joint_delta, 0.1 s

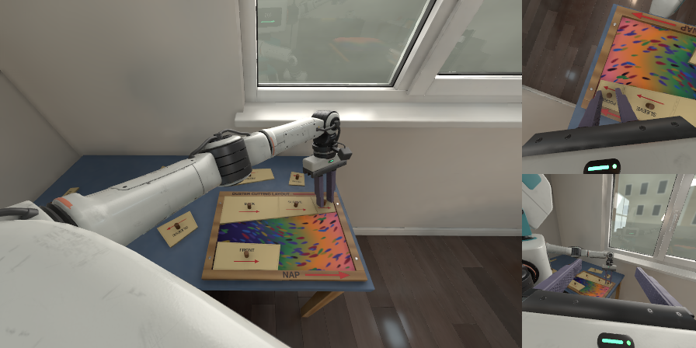R joints 88 134 -67 110 -3 80 -64, 254 -394 469, 58 80 -13, 80 -59 -8, 128. L joints 72 -3 -65 31 -100 90 -98, 560 1 35, -21 -29 -93, -80 60 0, 32. Torso joints 343. Base. Head 26 46. Camera 142 35 533, 62 31 -72, 44 -90 0

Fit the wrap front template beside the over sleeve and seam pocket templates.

L505506501516503509511500 B500500500 E499499
